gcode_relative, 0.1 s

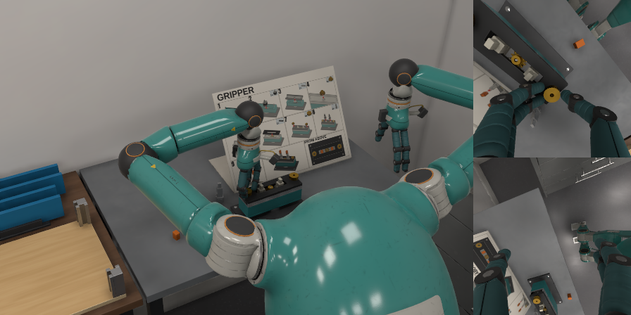R 336 -313 187, -1 0 -100, -98 18 1, 126, tips 0 -75 146, 12 74 147, -12 74 147. L 427 65 100, 0 1 -100, -74 67 1, 24, tips 0 22 145, 12 -20 146, -12 -19 146. Base. Camera -696 543 1060, 76 -30 -57, -37 -93 0

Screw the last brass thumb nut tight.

T2 G91 G1 X0.0 Y0.0 Z0.0 A-0.2 B-0.4 C11.8 S26.0
